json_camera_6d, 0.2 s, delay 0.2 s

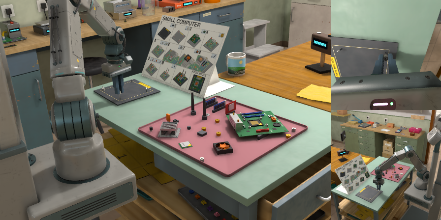R -186 -79 1598, 6 91 41, -69 34 -64, 11. Base. Camera 626, -6 -91 -41
{"arm": {"position": [-0.186, -0.079, 1.598], "rotation": [0.722, 0.247, -0.646, -0.690, 0.336, -0.642], "gripper": 0.011}, "base": [0.000, 0.000, 0.000]}

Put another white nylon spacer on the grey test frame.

{"arm": {"position": [-0.186, -0.078, 1.598], "rotation": [0.722, 0.251, -0.645, -0.689, 0.338, -0.641], "gripper": 0.000}, "base": [0.000, 0.000, 0.000]}
